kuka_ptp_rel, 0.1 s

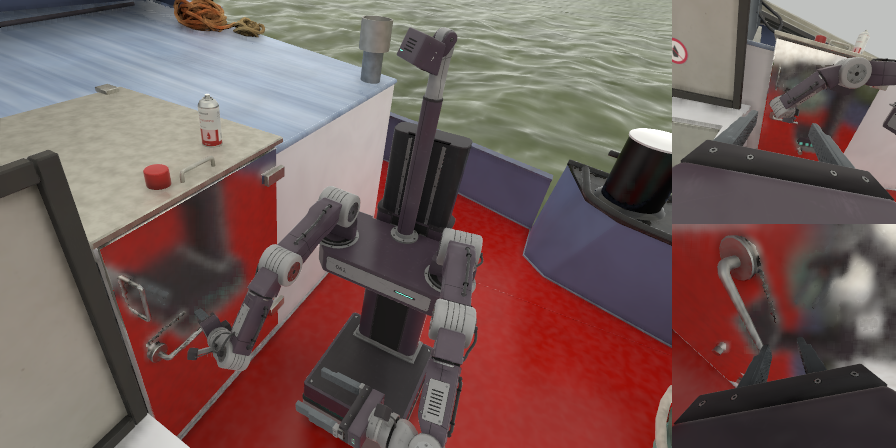R joints 3 91 48 -58 87 42, 432 -427 657, -40 -83 -38, 0 -42 91, 44. L joints 11 81 48 77 97 -131, 544 28 814, -4 -99 -10, -100 4 0, 88. Torso joints 494. Camera 1015 272 1639, -74 -36 -58, -48 87 7

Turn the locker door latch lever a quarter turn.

R: PTP_REL {A1 -0.01, A2 -0.07, A3 0.18, A4 0.00, A5 -0.06, A6 0.10}
L: PTP_REL {A1 0.05, A2 -0.07, A3 0.17, A4 -0.04, A5 0.02, A6 -0.11}
SET_torso({t1 -8.8})
